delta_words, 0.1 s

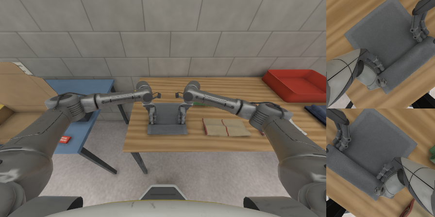R 121 599 406, -7 67 -74, -12 73 68, 26, tips 15 29 134, 25 72 135, 6 72 135, -11 72 132. L -66 601 405, 7 67 -74, -13 -73 -68, 27, tips 15 -29 134, 24 -72 135, 6 -73 135, -11 -72 131. Base. Head 0 49. Camera 643, 0 75 66, 100 0 0

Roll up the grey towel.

R up 2 away 5 tipaway 3 cw 1 close 1t500500500i500500500m500500500r500501500 L up 2 away 6 tipaway 4 ccw 1t500500500i500500500m500501500r500500500 B500500500
